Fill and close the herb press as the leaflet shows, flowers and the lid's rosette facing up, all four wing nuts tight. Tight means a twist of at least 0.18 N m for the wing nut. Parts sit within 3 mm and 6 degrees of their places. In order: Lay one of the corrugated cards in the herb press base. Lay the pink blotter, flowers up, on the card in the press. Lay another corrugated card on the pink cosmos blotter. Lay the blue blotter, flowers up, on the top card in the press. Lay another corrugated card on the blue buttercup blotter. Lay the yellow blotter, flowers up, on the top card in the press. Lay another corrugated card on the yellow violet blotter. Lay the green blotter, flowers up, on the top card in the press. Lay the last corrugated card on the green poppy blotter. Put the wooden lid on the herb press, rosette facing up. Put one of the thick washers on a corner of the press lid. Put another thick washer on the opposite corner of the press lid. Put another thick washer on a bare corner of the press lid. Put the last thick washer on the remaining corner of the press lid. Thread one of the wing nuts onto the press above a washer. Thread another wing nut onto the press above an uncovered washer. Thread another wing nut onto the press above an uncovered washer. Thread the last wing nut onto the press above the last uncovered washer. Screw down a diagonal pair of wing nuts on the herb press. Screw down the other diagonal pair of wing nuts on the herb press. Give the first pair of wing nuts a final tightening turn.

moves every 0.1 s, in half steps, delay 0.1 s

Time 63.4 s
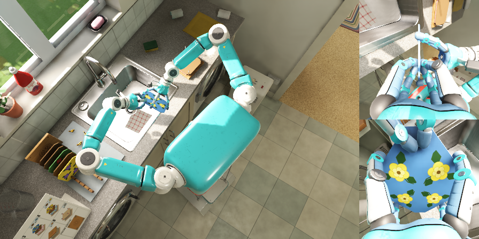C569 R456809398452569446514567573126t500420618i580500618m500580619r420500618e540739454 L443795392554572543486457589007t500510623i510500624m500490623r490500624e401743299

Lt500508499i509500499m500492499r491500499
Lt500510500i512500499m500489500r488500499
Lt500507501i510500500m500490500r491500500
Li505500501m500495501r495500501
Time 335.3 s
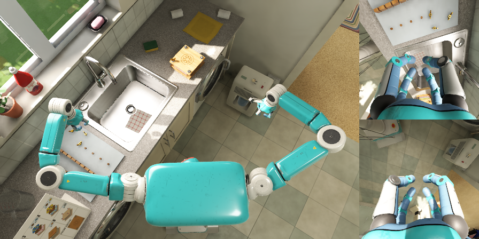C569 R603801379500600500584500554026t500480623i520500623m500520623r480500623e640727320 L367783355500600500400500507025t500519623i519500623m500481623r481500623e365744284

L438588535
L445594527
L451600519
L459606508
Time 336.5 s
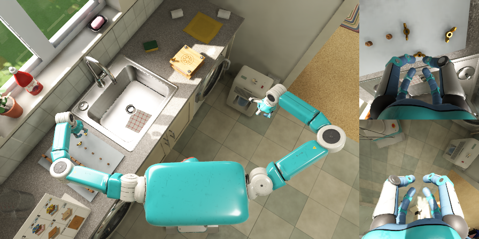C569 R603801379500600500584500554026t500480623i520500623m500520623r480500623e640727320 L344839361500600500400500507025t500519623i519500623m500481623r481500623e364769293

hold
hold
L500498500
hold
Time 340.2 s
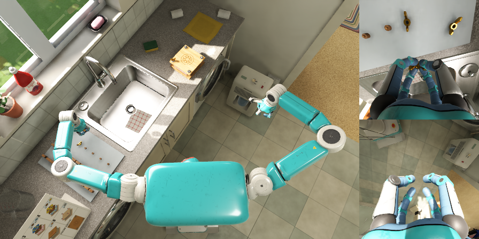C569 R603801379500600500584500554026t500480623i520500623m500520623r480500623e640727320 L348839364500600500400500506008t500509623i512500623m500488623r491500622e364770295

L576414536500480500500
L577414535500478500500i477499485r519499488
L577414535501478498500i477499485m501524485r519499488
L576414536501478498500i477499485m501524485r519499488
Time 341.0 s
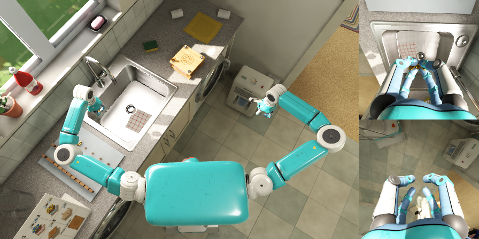C569 R603801379500600500584500554026t500480623i520500623m500520623r480500623e640727320 L383800382499600500403499474008t500509623i512500623m500488623r491500622e369762310

L576414536501478498500i477498485m501524485r519498488e534436550
L576412536500478500500i477498485m501524485r519498488e541428550
L573418533500480500500i477498485m501525485r519498488e546426545
L567424532501482498500i477498484m501525484r519498488e547432539
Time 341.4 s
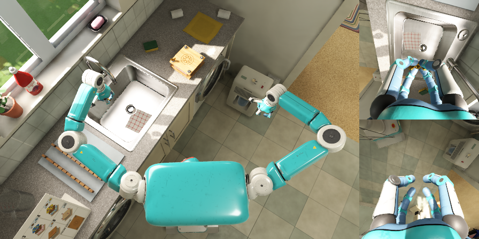C569 R603801379500600500584500554026t500480623i520500623m500520623r480500623e640727320 L399782390499600500409499458008t500509623i512500623m500488623r491500622e377750322

L553438524501486498500i477498484m501525484r519498488e541444529
L535458515500492500500i477498485m501525484r519498488e531464519
L515478506500496500500i477498485m501525484r519498488e517482511
L504490502i477498485m501525484r519498488
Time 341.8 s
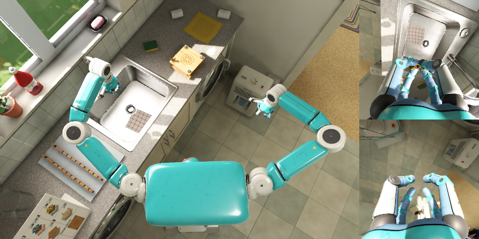C569 R603801379500600500584500554026t500480623i520500623m500520623r480500623e640727320 L409771395499600500413499450008t500509623i512500623m500488623r491500622e386738329

Lt500487492i477498485m501525484r519497488
L499498497i477497485m502525484r519497488
Li477497485m502525484r519497488
Li477497485m502525484r519497489 B504500494
Li477497485m502525484r519497489 B510500484
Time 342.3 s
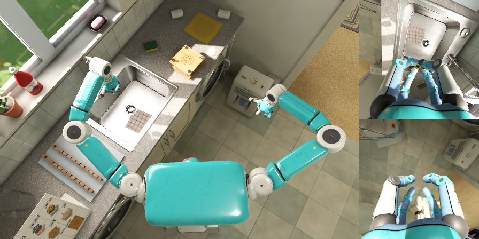C569 R603801379500600500584500554026t500480623i520500623m500520623r480500623e640727320 L409770395499600500413499450008t500509623i512500623m500488623r491500622e387737329

Li477497485m502525484r519497488 B517499469
R504500502 L504500505i477497485m502525484r519497488 B523498457
R504500500 Li477497485m502525484r519497488 B530497447
L503498503i477497485m502525484r519497488 B535496442
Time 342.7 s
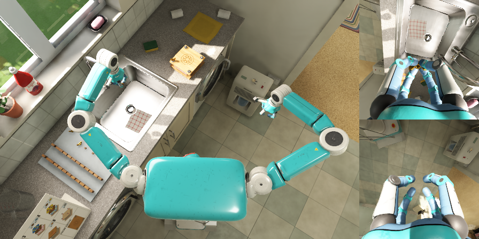C569 R610801378500600500588500547026t500480623i520500623m500520623r480500623e643727317 L418770409500600500410500457008t500509623i512500623m500488623r491500623e391738345

Li477497485m502525484r519497488 B539494438
L502498501i477497485m502525484r519497488 B543493437
Li477497484m502525483r519497487 B546491439
Li477497484m502525483r519497487 B546489443
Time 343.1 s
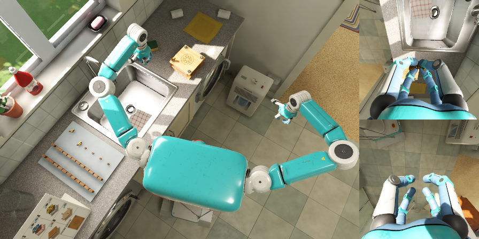C569 R630800370500600500596500526026t500480623i520500623m500520623r480500623e649727303 L451770443500600500402500478008t500509623i512500623m500488623r491500623e410737388

Lt501487492i477497484m502525483r519497488 B546488444
Lt501487492i477497484m502525483r518497488 B543486448
Lt501487492i477497484m502525483r518496488 B540484453
Lt501487492i477497484m502525483r518496488 B536482459
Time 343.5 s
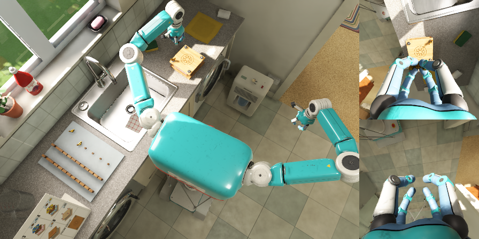C569 R648801363500600500600500506026t500480623i520500623m500520623r480500623e653727292 L487770471500600500400500498008t500509623i512500623m500488623r491500622e439737429

Lt501487492i477497484m502525483r518496488 B532480467
L498498498i477497485m502525484r518496489 B526478476
R500496498 L495496497i477496485m502525484r518496489 B520477486
Li477496485m502525484r518496489 B514475497
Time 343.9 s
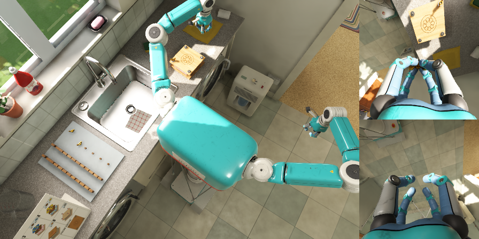C569 R663801353499600500599501486026t500480623i520500623m500520623r480500623e653727283 L526771491499600500402499518008t500509623i512500623m500488623r491500622e466738455

R495494495 Li477496484m502525483r518496488 B508474509
R495496497 L493494496t501487493i477496485m502525483r518496489
Lt501487493i477496485m502525483r518496489
Lt501487493i477496485m502525483r518496489
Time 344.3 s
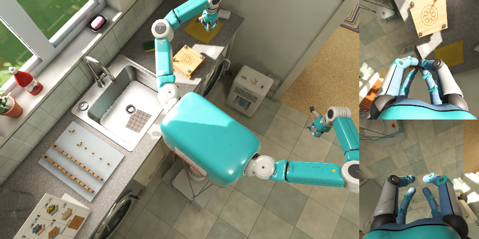C569 R665801355499600500599501486026t500480623i520500623m500520623r480500623e655727286 L529770493499600500402499518008t500509623i512500623m500488623r491500622e469737458

Lt501487492i477496485m502525483r518496489
L504498499t501487492i477496485m502525483r518496489
Lt501487492i477496485m502525483r518496489
Lt501487492i477496485m502525483r518496489
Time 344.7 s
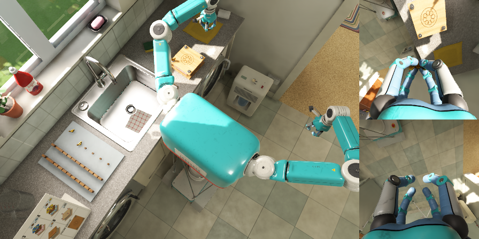C569 R665801355499600500599501486026t500480623i520500623m500520623r480500623e655727285 L529770493499600500402499519008t500509623i512500623m500488623r491500623e469737458

Lt501488492i477496485m502525483r518496489
Li477496485m502525483r518496489
Lt501488493i477496485m502525483r518496489
L498510498500498500500t501488493i477496485m503525483r518496489 B500500500
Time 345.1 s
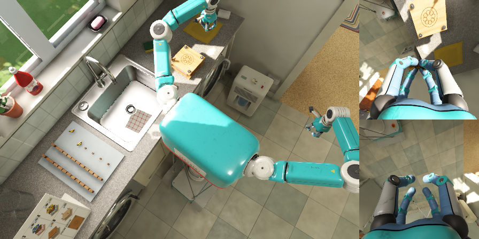C569 R665801354500600500599500485026t500480623i520500623m500520623r480500623e655727285 L530770493500600500402500519008t500509622i512500623m500488623r491500623e469737458

L495530497500496500500t501488493i477496485m503525483r518496489
L493552495500496500500t501488493i477496485m503525483r518496489
R498496500 L490572502500492500500t501488493i477496485m503525483r518496489
R499498506 L491584504500490500500t501488493i477496485m503525483r518496489
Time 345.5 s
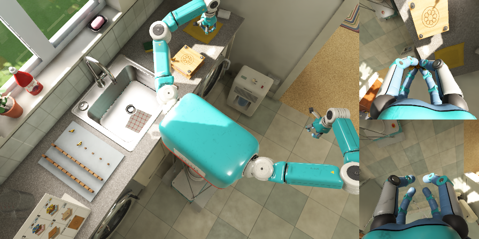C569 R665801352500600500599500485026t500480623i520500623m500520623r480500623e654727284 L529777492499600500402499518008t500509623i512500623m500488623r491500623e468740459

R499498504 L490586500500490498500t501488493i477496485m503525483r518496489
L491584496500490498500t501488493i477496485m503526483r518496489
R496496493 L493582495500492500500t501488493i477496485m503526483r518496489
L496584499500492500500t501488493i477496485m503526483r518495489
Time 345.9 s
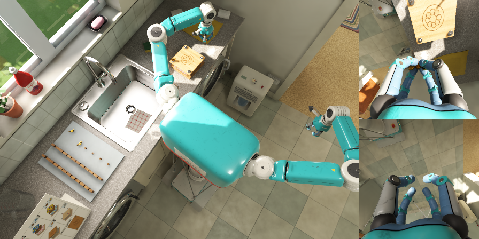C569 R665801354500600500599500485026t500480623i520500623m500520623r480500623e655727285 L527796493500600500400500510008t500509623i512500623m500488623r491500623e463748460

R502498498 L498588500500492500500t501488493i477496485m503526483r517495489
L498586500500492500500t501488493i477496485m503526483r517495489
L494584499502490500500t501488493i477496485m503526483r517495489
L492576500502490498500t501488493i477496484m503526482r517495489
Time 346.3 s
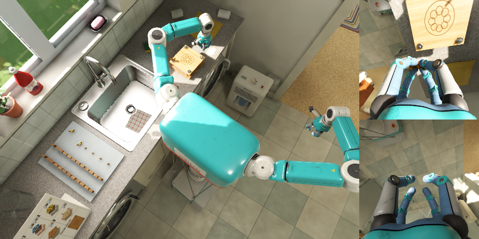C569 R665801354500600500599500485026t500480623i520500623m500520623r480500623e655727285 L527815493499600499400499504008t500509623i512500623m500488623r491500622e462755461

L494562499500494498500t501488493i477496484m503526482r517495489
L498540498500496500500t501488493i477496484m503526482r517495489
R500498498 L500514498t501488493i477496485m503526482r517495489
L498500498t501488493i477496485m503526482r517495489
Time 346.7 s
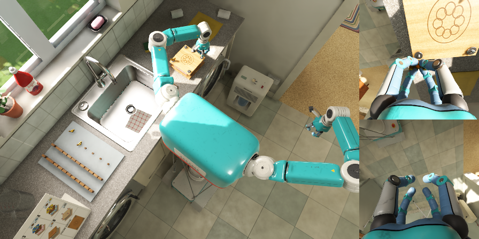C569 R665801354500600500599500485026t500480623i520500623m500520623r480500623e655727285 L525830493500600500400500498008t500509623i512500623m500488623r491500622e462761461

Lt501488493i477495485m503526482r517495489
Lt501488493i477495485m503526482r517495489
Lt501488494i477495485m503526483r517495490
Lt501488494i477495485m503526483r517495490
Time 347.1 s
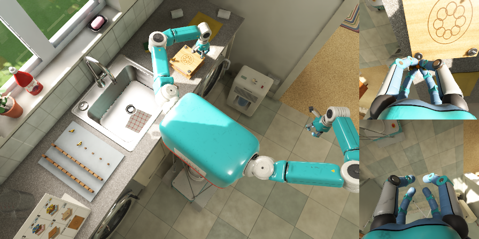C569 R665801354500600500599500485026t500480623i520500623m500520623r480500623e655727285 L525830493500600500400500498008t500509623i512500623m500488623r491500622e462762461

Lt501488493i477495485m503526482r517495489
Lt501488493i477495485m503526482r517495489
Lt501488493i477495485m503526482r517495489
Lt501488493i477495485m503526482r517495490
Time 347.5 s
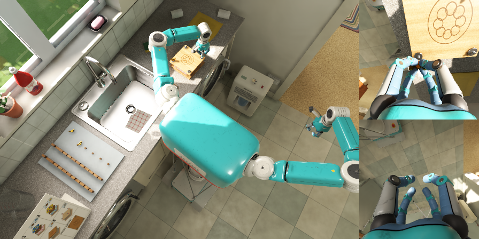C569 R665801354500600500599500485026t500480623i520500623m500520623r480500623e655727285 L525830493500600500400500498008t500509623i512500623m500488623r491500622e462762461

L500500498t501488493i477495485m503526482r517495490
L500504498t501489493i477495485m503526482r517495490
L498508498t501489493i477495485m503526482r517495489
L498508498t501489493i477495485m503526482r517495489
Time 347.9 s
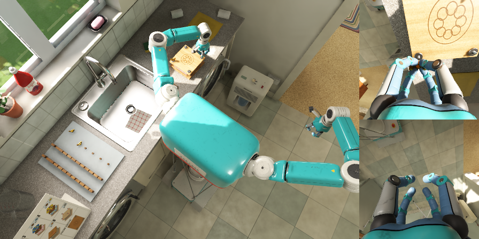C569 R665801354500600500599500485026t500480623i520500623m500520623r480500623e655727285 L525830493500600500400500498008t500509623i512500623m500488623r491500623e462762461

L498508498t501489493i477495485m503526482r517495489
L498508498t501489494i477495485m503526482r517495490
L498508498t501489494i477495485m503526482r517495490
L498508498t501489494i477495485m503526482r517495490
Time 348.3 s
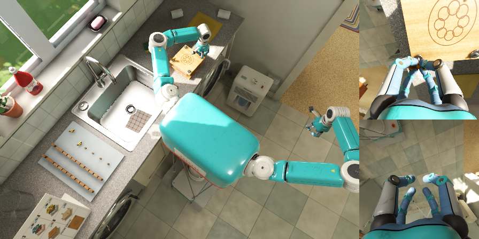C569 R665801354500600500599500485026t500480623i520500623m500520623r480500623e655727285 L525833493500600500400500498008t500509622i512500623m500488623r491500622e462763461

L500508498t501489494i477495485m503526482r517495490
L500506498t501489494i477495485m503526482r517495490
L500502498t501489494i477495485m503526482r517495490
L500502498t501489494i477495485m503526482r517495490
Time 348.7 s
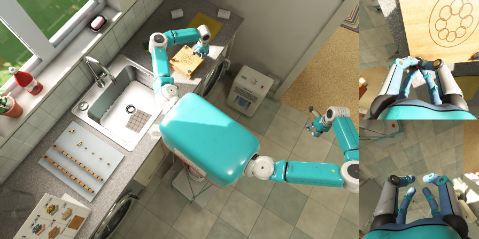C569 R665801354500600500599500485026t500480623i520500623m500520623r480500623e655727285 L525835493500600500400500498008t500510623i512500623m500488623r490500623e462764461

L500502498t501489494i477495485m503526482r517495490
L498502500t501489494i477495485m503526482r517495490
L498502498t501489494i477495485m503526482r517495490
L500502498t501489494i477495485m503526482r517494490
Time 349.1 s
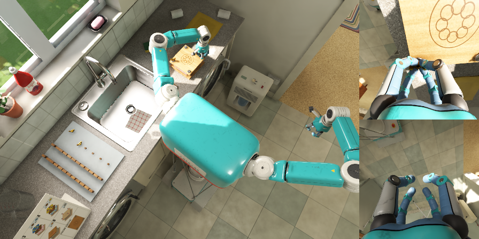C569 R665801354500600500599500485026t500480623i520500623m500520623r480500623e655727285 L525836493500600500400500498008t500510623i512500623m500488623r490500623e462764461

L498496498t501489494i477495485m503526482r517494490
Lt501489494i477495485m503526482r517494490
Lt501489494i477495485m503526482r517494490
Lt501489494i477495485m504526482r517494490
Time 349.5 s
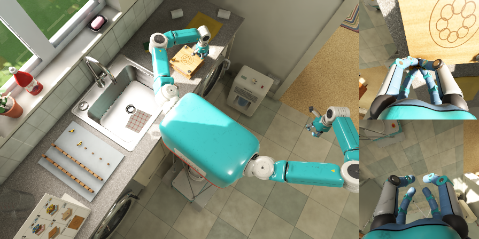C569 R665801354500600500599500485026t500480623i520500623m500520623r480500623e655727285 L525836493500600500400500498008t500510623i512500623m500488623r490500623e462765461

Lt501489494i477495485m504526482r517494490
Lt501489494i477495485m504526482r517494490
L498496498500512500500t501489494i477495485m504526482r517494490
L498498498500548500500t501489494i477495485m504526482r517494490
L498500498500580500500t501489494i477495485m504526482r517494490
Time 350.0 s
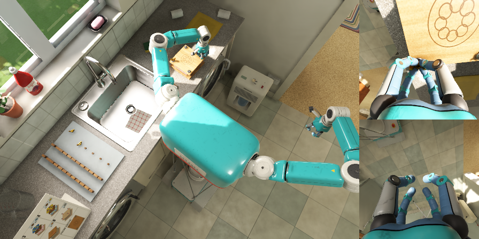C569 R665801354500600500599500485026t500480623i520500623m500520623r480500623e655727285 L525836493500600500400500506008t500510623i512500623m500488623r490500623e462765461

L498500498500592502500t501489494i477495485m504526482r517494490
L498502498500594502500t501489494i477495485m504526482r517494490
L498500498500596500500t501489494i476495484m504526482r517494490
L495500497500594500500t501489494i477495485m504526482r517494490
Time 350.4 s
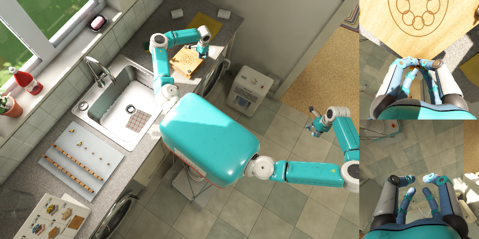C569 R665801354500600500599500485026t500480623i520500623m500520623r480500623e655727285 L525837493500600500426500568008t500510623i512500622m500488623r490500623e462765461

L496500499500596502500t501489494i476495485m504526482r517494490
L496500499502596502500t501489494i477495485m503526482r519494489
L496500499502594500500t501488493i478495485m503526482r519494488
L496500499500594500500t501488493i478495485m503526482r519494488
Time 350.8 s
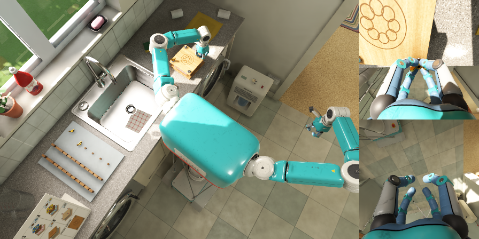C569 R665801354500600500599500485026t500480623i520500623m500520623r480500623e655727285 L525837493500600500489500599008t500510623i510500622m500488623r489500623e462766461

L496500499500596502500t501488493i478495485m503526482r519494488
L496500499500594502500t501488493i478495485m503526482r519494488
L496500499500596502500t501488493i479495486m503525482r519494488
L494500501500594502500t501488493i479495486m503525482r519494488
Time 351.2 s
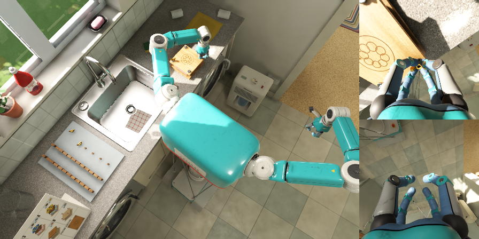C569 R665801354500600500599500485026t500480623i520500623m500520623r480500623e655727285 L525837493500600500556500583008t500511623i511500622m500489623r489500623e462766461

L494500501500594502500t501487493i479495487m503525483r519494488
L494500501500594500500t501487493i479495486m503525483r519494488
L494500501500596500500t501487493i479495486m503525483r519495488
L496500501500596502500t501487492i478495485m503525483r519495488
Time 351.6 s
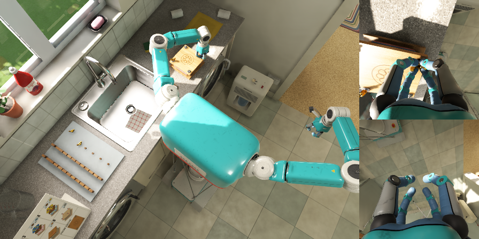C569 R665801354500600500599500485026t500480623i520500623m500520623r480500623e655727285 L525837493501600500596500526008t500511623i511500622m500489622r489500623e462766461

L496502501502596502500t501487492i479495486m503524483r519495488
L496500501502594502500t501486492i479495486m503524483r519495488
L496500501500594502500i479495486m503524483r519495488
L496500501500596502500t501486492i479495486m503524483r519495488
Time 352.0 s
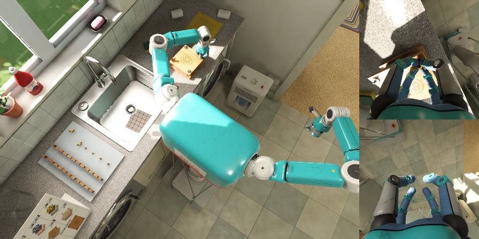C569 R665801354500600500599500485026t500480623i520500623m500520623r480500623e655727285 L525837493500600500594500465008t500511623i511500622m500489622r489500623e462767461

L496498501500594500500t501486492i479495486m503524483r520495488
L496500501500596500500t501486493i479495487m503524484r520495488
L496500501500596502500i479495487m503524484r520495488
L496500501502594502500t501486492i480495487m502524484r520495488
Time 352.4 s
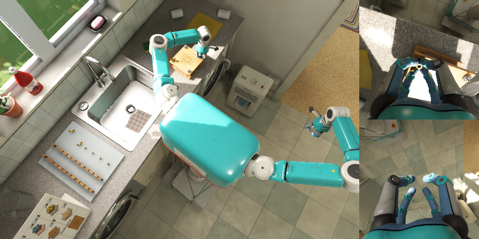C569 R665801354500600500599500485026t500480623i520500623m500520623r480500623e655727285 L525837493500600500540500408008t500511623i511500622m500489622r489500623e462767461

L496500501502594500500t501486492i479495486m502524484r520495488
L496500501500594500500t501486492i479495486m502524484r520495488
L496500501500596502500t501486492i479495486m502524484r520495488
L496500501500596502500t501486492i479495486m502524484r520495488
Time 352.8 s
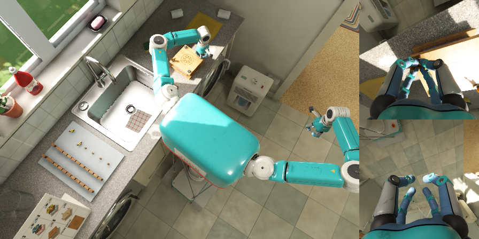C569 R665801354500600500599500485026t500480623i520500623m500520623r480500623e655727285 L525837493501600500479500402008t500511623i511500623m500489623r489500623e462767461

L496500501502596502500t501486492i479495486m502524484r520495488
L496500501502588500500t501486492i479495486m502524484r520495487
L496500501500554500500t501486492i479495486m502524484r520495487
L496500501500520500500t501486492i479495487m502524484r520495488
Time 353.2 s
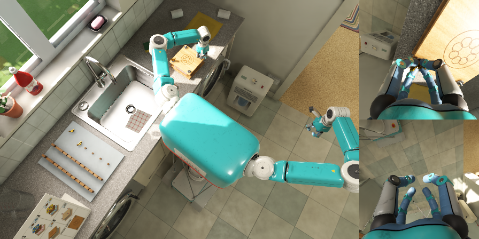C569 R665801354500600500599500485026t500480623i520500623m500520623r480500623e655727285 L525837493500600500418500443008t500511623i511500622m500489623r489500623e462767461

Lt501486492i479495487m502524484r520495488
Li479495486m502524484r520495487
L498498500500500500500t500489494i484498491m502519489r516498491
Lt500496498i494499497m501507497r506499497
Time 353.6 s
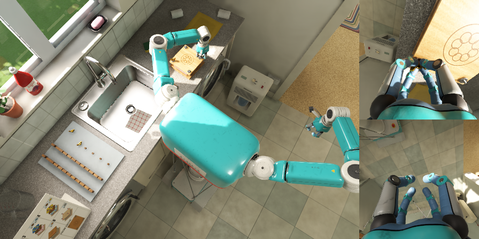C569 R665801354500600500599500485026t500480623i520500623m500520623r480500623e655727285 L525837493500600500416500446008t500511623i511500622m500489623r489500623e462767461

L496494501500498500500t500501500i501500500m500499500r499500500
L496476501t500502500i502500500m500498500r498500500
L496452501500498500500t500503500i503500500m500498500r497500500
L498418500502490500500t500504500i503500500m500497499r496500500
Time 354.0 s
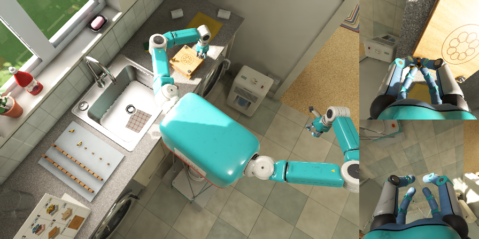C569 R665801354500600500599500485026t500480623i520500623m500520623r480500623e655727285 L525834493500600500416500446014t500513624i513500623m500486623r488500623e461766461

L502396498500476500500t500506499i505500500m500495500r494500500
L499400496500446500500i505500500r495500500
L499414496500414498500t500503500m500497500
L500428498500398498500t500501500m500498500
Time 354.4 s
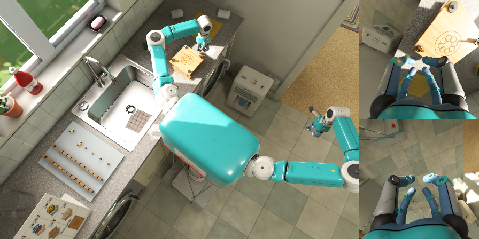C569 R665801354500600500599500485026t500480623i520500623m500520623r480500623e655727285 L525816493500600500429500429022t500518623i517500623m500483623r483500623e460758460

L500438498498396500500r499500500
L500442498498396500500
L500442498500396498500
L498442498500396500500e503468495
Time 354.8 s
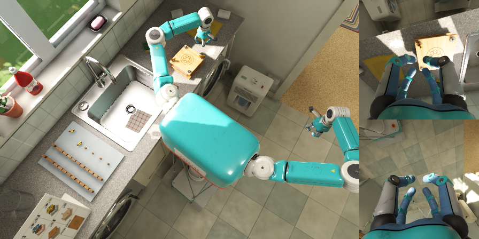C569 R665801354500600500599500485026t500480623i520500623m500520623r480500623e655727285 L525801493500600500508500400025t500519623i519500623m500481623r481500623e460753460

L498442498500396500500
L500440498500394500500
L500442498500396498500
L500442498500396498500
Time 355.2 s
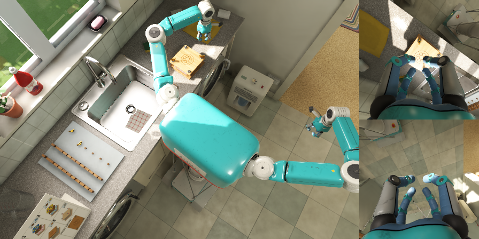C569 R665801354500600500599500485026t500480623i520500623m500520623r480500623e655728285 L525788493500600500576500435025t500519623i519500623m500481623r481500623e462746459

L498442498500394500500
L500440498500394500500
L500442498500396500500
L500444498500400500500
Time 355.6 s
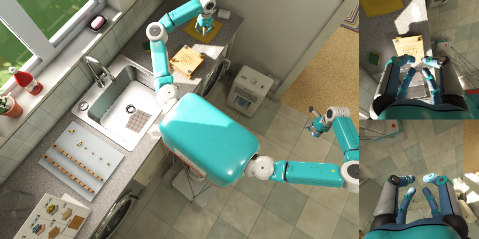C569 R665801354500600500599500485026t500480623i520500623m500520623r480500623e655727285 L525776493500600500600500508025t500519623i519500623m500481623r481500623e464741458

L498448498500406500500
L500458498500426500500
L499470496500450500500
L498484498500474500500
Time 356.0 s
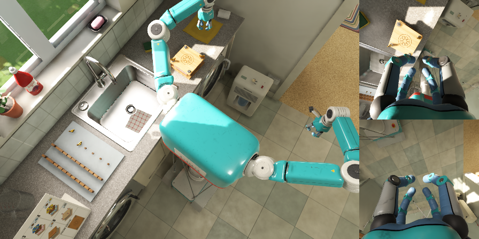C569 R665801354500600500599500485026t500480623i520500623m500520623r480500623e655727285 L525766493499600500576501565025t500519623i519500623m500481623r481500623e466736457

hold
hold
L500498498
hold
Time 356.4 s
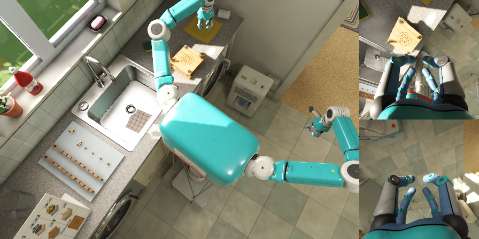C569 R665801354500600500599500485026t500480623i520500623m500520623r480500623e655728285 L525766493499600500571501570025t500519623i519500623m500481623r481500623e467736457

B497500506
B491500515
B485500528
R493494495 L492494491 B480500538
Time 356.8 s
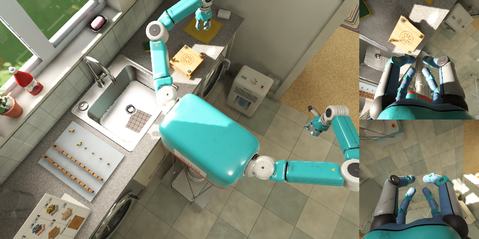C569 R664801356499600500599501488026t500480623i520500623m500520623r480500623e654728285 L520766491499600500570501572025t500519623i519500623m500481623r481500623e464736455

L493494495 B474501549
B470502559
R500498500 L498498498 B465502571
B462503583
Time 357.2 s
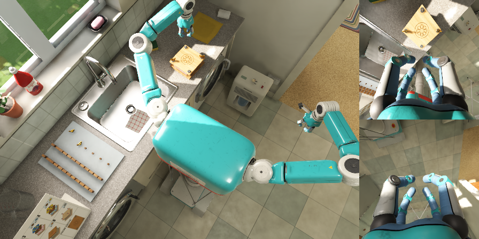C569 R654801361500600500600500499026t500480623i520500623m500520623r480500623e654727290 L495765478499600500561501579025t500519623i519500623m500481623r481500623e446736438

R498496500 B459503592
L498496498 B458504601
L498498500500498500500 B456505606
R498498500 B457506607
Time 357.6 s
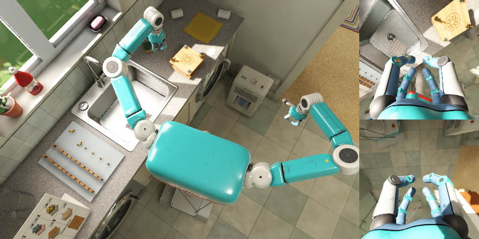C569 R637801371500600500598500519026t500480623i520500623m500520623r480500623e651727300 L458765453499600500544501590025t500519623i519500623m500481623r481500623e419736405

B458508604
R502500500500498500500 B460509603
B463511598
B467512592
